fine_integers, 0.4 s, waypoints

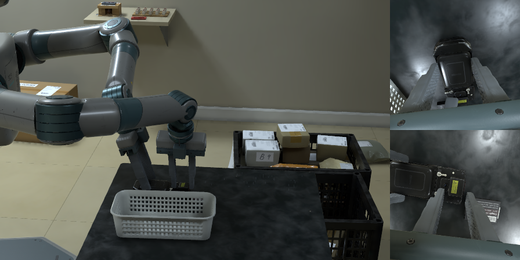R 627 -324 46, 5 22 -97, 98 -22 0, 38. L 530 -281 34, 30 -7 -95, 23 97 0, 57. Camera 511 -1777 840, 9 91 -40, 100 -10 1
62673,-32403,4597,-23309,-18643,-2637,3812,53016,-28147,3393,3343,28084,-487,5711

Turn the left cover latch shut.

63622,-30021,4742,-25816,-20655,3779,3812,53119,-28090,2783,3229,28116,-519,4733
